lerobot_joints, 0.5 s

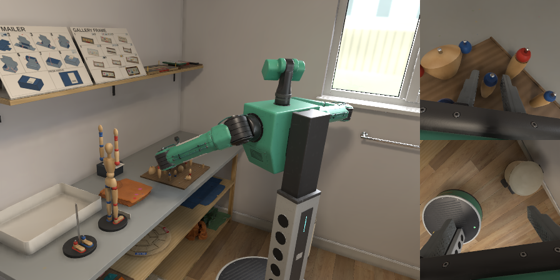R joints 21 86 -19 123 -92 94 -146, 420 -458 279, 0 0 -100, 0 -100 0, 110. L joints 53 32 -77 81 15 -36 59, 769 138 79, 78 -25 -57, -30 -96 1, 33. Torso joints 701. Base. Camera -912 1171 927, 74 -58 -34, -60 -80 6
{"right_j1.pos": 20.9, "right_j2.pos": 86.0, "right_j3.pos": -18.9, "right_j4.pos": 123.0, "right_j5.pos": -92.1, "right_j6.pos": 93.7, "right_j7.pos": -145.7, "right_grip.pos": 100, "left_j1.pos": 53.5, "left_j2.pos": 32.5, "left_j3.pos": -77.4, "left_j4.pos": 81.3, "left_j5.pos": 15.0, "left_j6.pos": -36.1, "left_j7.pos": 59.3, "left_grip.pos": 30, "t1.pos": 701.4, "forward.pos": 0.0, "left.pos": 0.0, "turn_left.pos": 0.0}

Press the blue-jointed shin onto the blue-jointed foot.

{"right_j1.pos": 20.9, "right_j2.pos": 86.0, "right_j3.pos": -18.9, "right_j4.pos": 123.0, "right_j5.pos": -92.1, "right_j6.pos": 93.7, "right_j7.pos": -145.7, "right_grip.pos": 100, "left_j1.pos": 53.5, "left_j2.pos": 32.5, "left_j3.pos": -77.4, "left_j4.pos": 81.3, "left_j5.pos": 15.2, "left_j6.pos": -36.2, "left_j7.pos": 59.2, "left_grip.pos": 0, "t1.pos": 701.4, "forward.pos": 0.0, "left.pos": -0.1, "turn_left.pos": 0.0}
